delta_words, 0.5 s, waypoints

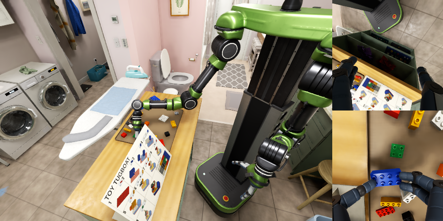R -236 830 709, 0 100 -1, 12 1 99, 44, tips 0 -31 130, 12 30 131, -12 30 131. L 299 716 325, -24 92 31, -6 31 -95, 126, tips 0 75 145, 12 -74 147, -12 -74 147. Base. Camera 880, -4 65 76, 100 6 0

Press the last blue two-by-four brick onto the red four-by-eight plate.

R right 16 up 31 away 59 tipaway 1 ccw 22 tipleft 5 close 15t500515494i500489496m500489496 L right 0 B500500500
